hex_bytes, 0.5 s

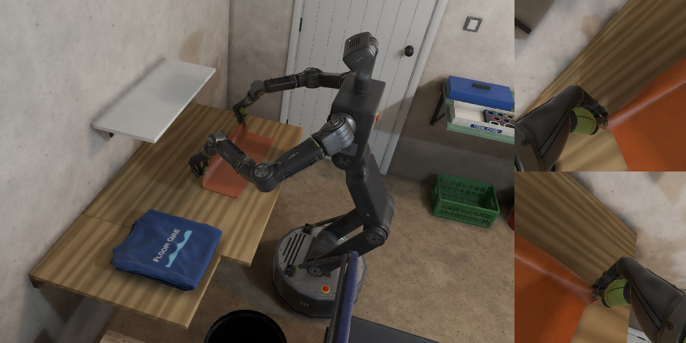R 4 1250 1864, 13 99 -4, -92 14 37, 0, tips 16 38 125, 22 52 126, 5 50 126, -12 47 121, -28 49 109. L -160 1251 1438, 12 99 -6, 92 -13 -37, 0, tips 15 -40 125, 22 -54 127, 3 -50 125, -13 -47 122, -28 -49 110. Base. Camera 1327, 5 65 76, 100 -7 0

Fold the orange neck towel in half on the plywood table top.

7FF61071D65F803808FFF8008008008008008008008008008008008008008008007F79F671C9B08157FAFFF800800800800800800800800800800800800800800800800800800
